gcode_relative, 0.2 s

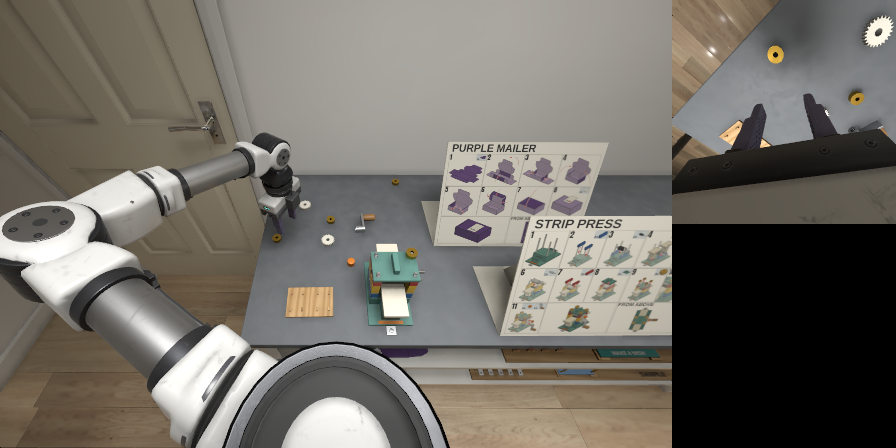R 722 135 112, -1 -1 -100, 90 -43 0, 50. Base. Head 0 50. Camera 247 0 670, 64 0 -77, 0 -100 0

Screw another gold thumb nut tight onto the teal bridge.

G91 G1 X9.2 Y22.4 Z-9.3 A0.3 B-0.4 C18.4 S49.7
